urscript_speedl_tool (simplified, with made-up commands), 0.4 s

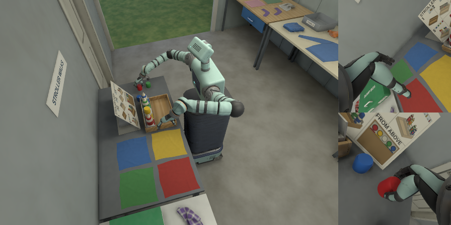R -381 1271 1403, 0 100 1, -97 0 -25, 41, tips 13 13 104, 18 67 105, 3 67 105. L -78 959 687, 0 100 0, 97 0 23, 81, tips 13 10 103, 18 -89 104, 3 -90 105. Base. Camera 1356, -5 77 64, 100 7 0

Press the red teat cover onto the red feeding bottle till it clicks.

right: speedl(in_tool([0.045, -0.012, -0.154, 0.00, 0.00, 0.00]), a=5)
right: rq_move(174)
right: set_thumb([0.003, 0.013, -0.005])
right: set_index([0.002, -0.008, 0.000])
right: set_middle([-0.001, -0.005, 0.001])
left: speedl(in_tool([0.000, 0.000, 0.000, 0.00, 0.00, 0.00]), a=5)
left: rq_move(0)
left: set_thumb([0.000, 0.000, 0.000])
left: set_index([0.000, 0.000, 0.000])
left: set_middle([0.000, 0.000, 0.000])
set_base([0.000, 0.000, 0.000])
